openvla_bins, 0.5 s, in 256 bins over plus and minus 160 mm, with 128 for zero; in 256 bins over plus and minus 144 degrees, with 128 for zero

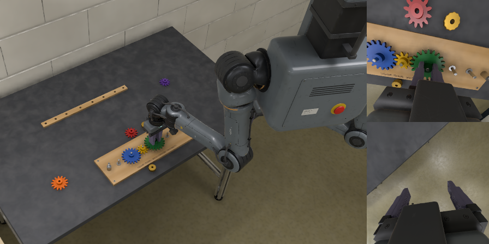R 325 3 1900, -11 64 76, 97 -11 23, 94. L -118 73 1855, -11 64 76, 76 -44 48, 21. Base. Camera 2342, 11 -65 -76

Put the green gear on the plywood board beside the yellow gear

128 128 128 128 128 128 255 128 131 131 128 128 128 94 128 128 128
